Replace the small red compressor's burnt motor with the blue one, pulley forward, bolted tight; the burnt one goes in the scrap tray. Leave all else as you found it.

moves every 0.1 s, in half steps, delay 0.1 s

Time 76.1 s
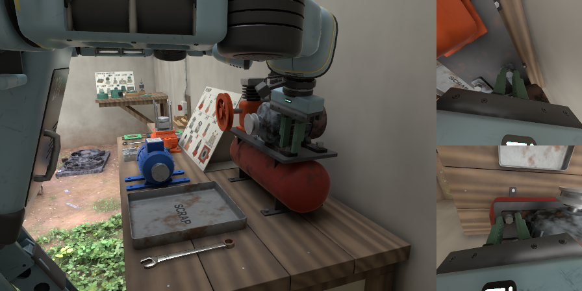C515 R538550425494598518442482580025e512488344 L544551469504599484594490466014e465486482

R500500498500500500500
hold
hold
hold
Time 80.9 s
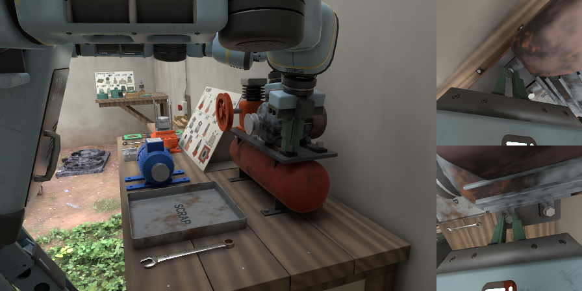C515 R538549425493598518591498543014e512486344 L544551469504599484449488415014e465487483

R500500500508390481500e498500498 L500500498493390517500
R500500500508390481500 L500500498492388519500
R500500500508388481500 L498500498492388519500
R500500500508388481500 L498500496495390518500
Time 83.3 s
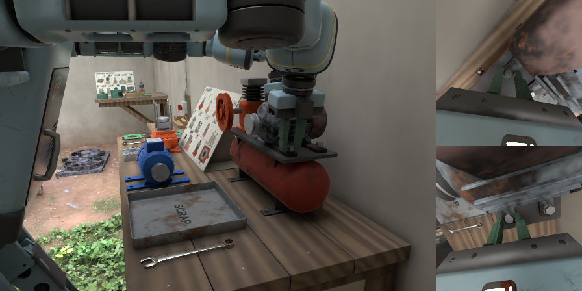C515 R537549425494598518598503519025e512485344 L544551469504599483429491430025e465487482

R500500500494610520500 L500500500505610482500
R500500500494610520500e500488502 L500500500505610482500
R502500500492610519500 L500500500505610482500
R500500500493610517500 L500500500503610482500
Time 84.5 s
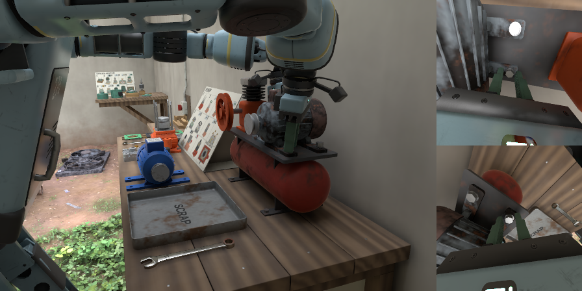C515 R538549425494598519459515410025e511480345 L544551469504598483482517597025e465488482

hold
hold
hold
hold
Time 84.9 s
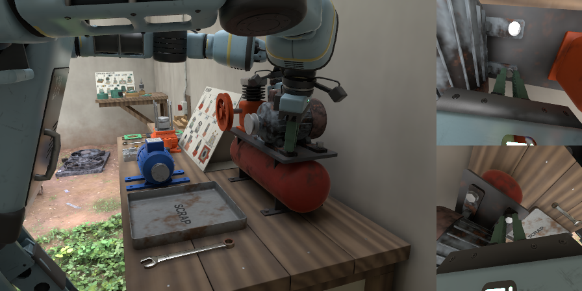C515 R538549425494598518459514410014e511480345 L544551469504599483482517597014e465488482

hold
R500500500503454492500 L500500498497454508500
R500500500505408484500 L500500498495408516500
R500500500506390480500 L500500498495392518500
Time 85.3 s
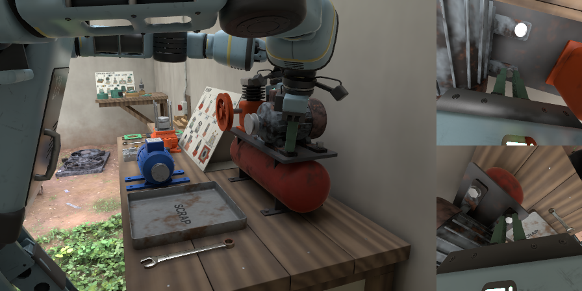C515 R538549425493598518482516403014e511480345 L544551469504599484459516590014e465488482

R500500500508390481500 L500500496493390517500
R500500500508390481500 L500500496493390517500
R500502500508390481500 L500500496493390517500
R500502500507390483500e500504496 L500500496495390518500
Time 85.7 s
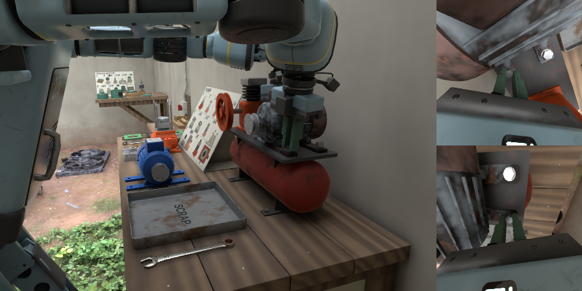C515 R538549425494598517561517422014e512483345 L544551469504599484405508530014e465488481

R500502500507390483500 L500500496495390518500e500492504
R500502500507388483500 L500500498493388517500
R500502500507390483500 L500500498493390517500
R500502500507390483500 L500500498492390519500
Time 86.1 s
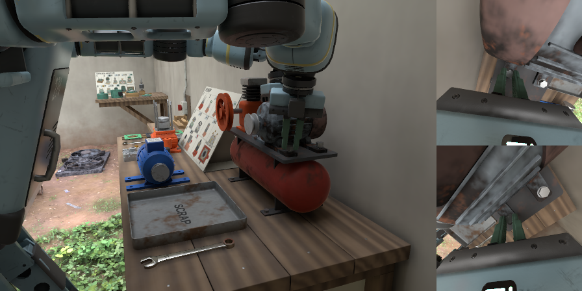C515 R538549425494598518600507494014e512484344 L544551469504599484413496450014e465487483

R500502500508390481500 L500500498494390520500
R500502500506390480500 L500500498494390520500
R500502500506390480500 L500500498493390517500
R500500500508388481500e500500498 L500500498493388517500
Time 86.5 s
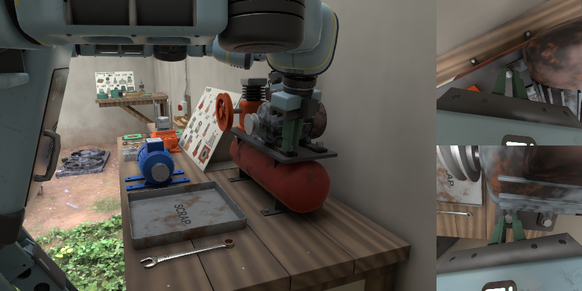C515 R538549425493598518573493568014e512486344 L544551469504599484478486404014e466486482

R500500500508388481500 L500500498492388519500
R500500500508390481500 L500500498492390519500
R500502500508390481500 L500500496493390517500
R500502500508390481500 L500500496493390517500
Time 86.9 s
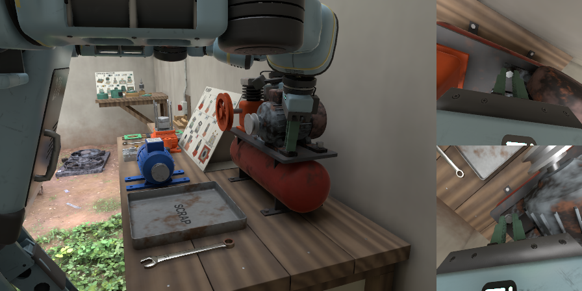C515 R538549425493598517498483598014e512487344 L544551469504599484558485420014e466486481

R500502500507396483511 L500500496493396515511
R500502500507434489500 L500500496495434510500
L500500498498476504500
L500500502
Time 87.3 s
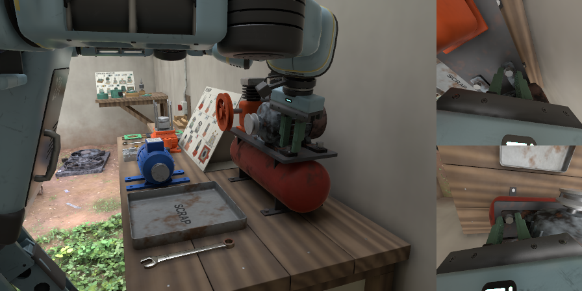C515 R538549425494598518441482579025e512488344 L544551469504599483594490467025e465486482

R500500500500500500500
hold
R500500500500508502500 L500500500500508500500
R500500500497546508500 L500500500503546492500
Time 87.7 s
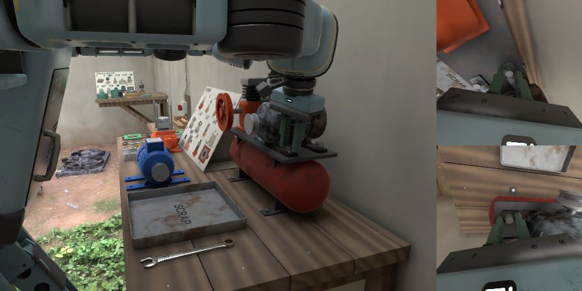C515 R538549425494598518441482579025e512488344 L544551469504598483594490467025e465486482

R500500500495586516500e500490502 L500500500505588486500
R500500500495606518500 L500500502505608482500
R500498500494610520500 L500500500505610482500
R500500500494610520500 L500502500505610482500
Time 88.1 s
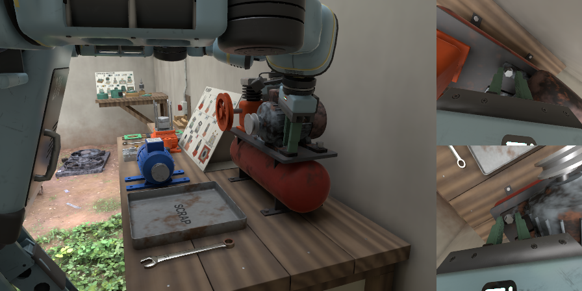C515 R538549425494598518501482598025e512487344 L544551469504599483554484418025e466486482

R500500500492612519500 L500500498505610482500
R500500500492612519500 L500500500506612480500
R500498500495610518500e500488500 L500500502506612480500
R500500500495610518500 L500500500505610482500
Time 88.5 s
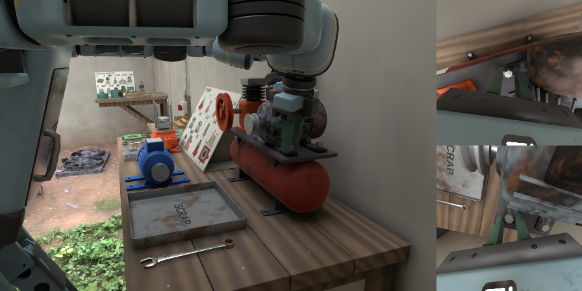C515 R538549425494598518576493565025e512486344 L544551469504599484474485405025e465487482

R500500500494610520500 L500500498505610482500
R500502500494610520500 L500502500505610482500
R500500500494610520500 L500500502505610482500
R500498500494610520500e500488502 L500500500505610482500
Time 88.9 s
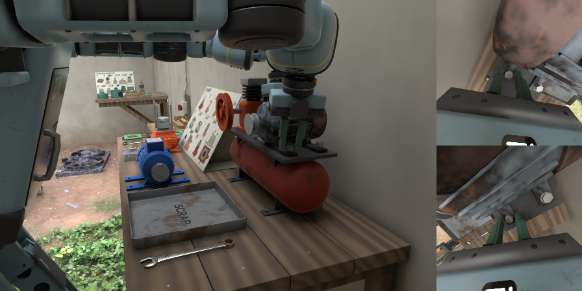C515 R538549425494598518599508489025e512485344 L544551469504599484411496454025e465487482

R500500500492612519500 L500500500505612482500
R500500500493610517500 L500500498505612482500
R500502500495610518500 L500502500505610482500
R502498500494612520500 L500500500505610482500
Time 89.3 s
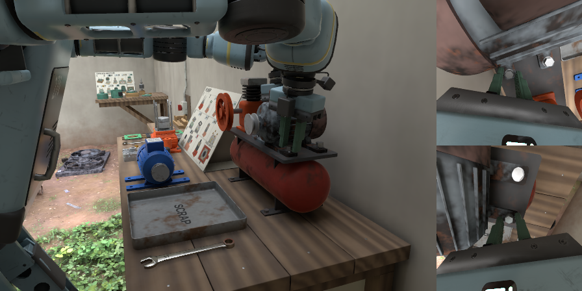C515 R538549425494598518557518420025e511483345 L544551469504599484407509535025e465488482

R500498500494610520500 L500500500505610482500
R500500500494610520500e500484504 L500500500505612482500
R500500500495602518500 L500500500503604482500
R500500500495564512500 L500498500503564490500
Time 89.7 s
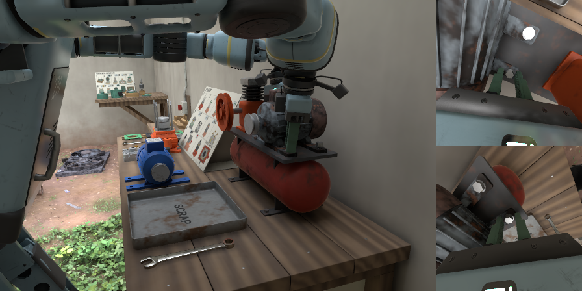C515 R538549425494598519478517404025e511481345 L544551469504599483464517592025e465488482

R500500500498522504500 L500500500502522496500
R500500500500504500500
R500500500500500500475 L500500502500500500475
hold
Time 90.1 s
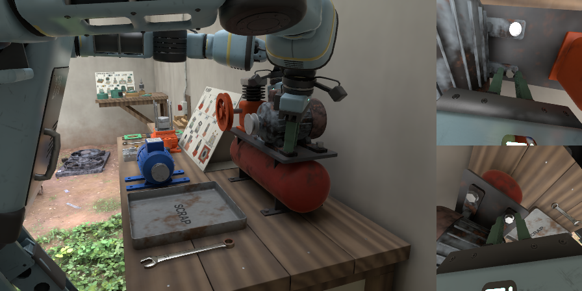C515 R538549425494598518459514410025e511480345 L544551469504599484482517597025e465488482

hold
hold
hold
hold
R500500500505458492500 L500500498495454508500
